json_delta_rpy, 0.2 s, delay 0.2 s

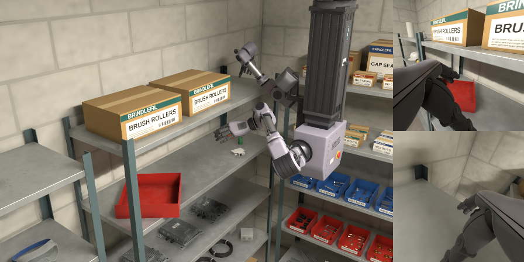R 619 -225 1813, 30 6 -95, 21 -98 0, 96, tips 15 -12 123, 26 105 124, 5 106 125, -16 106 122, -40 102 103. L 327 387 1674, 68 -10 -73, -41 -88 -26, 96, tips 15 12 123, 26 -105 124, 5 -106 125, -16 -106 122, -40 -102 103. Base. Camera -639 1792 2400, 59 -71 -38, -78 -63 -3

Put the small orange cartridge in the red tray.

{"base": {"forward": -8.9, "left": 5.9, "turn_left": 0.0}}
